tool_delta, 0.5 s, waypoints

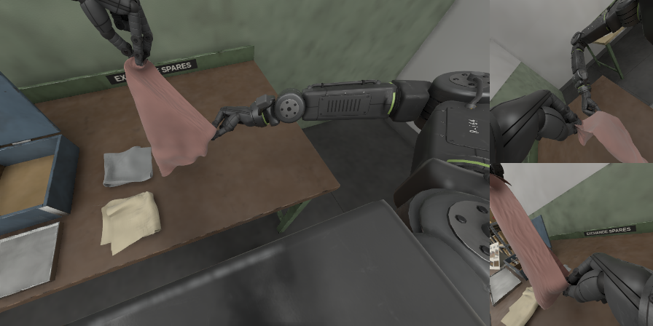R -81 367 311, -68 49 -55, -62 3 79, 0, tips 12 36 104, 20 38 104, 5 41 106, -9 36 47, -18 35 42. L -173 162 301, 0 100 0, -93 0 -37, 0, tips 10 -37 104, 20 -39 105, 5 -43 106, -9 -36 47, -18 -35 43. Base. Head -20 58. Camera 545, 0 85 53, 100 0 0

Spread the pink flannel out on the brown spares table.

R509491465497471504500t506535478i493485492m497481487r500500500l500500500 L501525507500500463501t509466479i494516491m498519488r500500500l500500500 B500500500
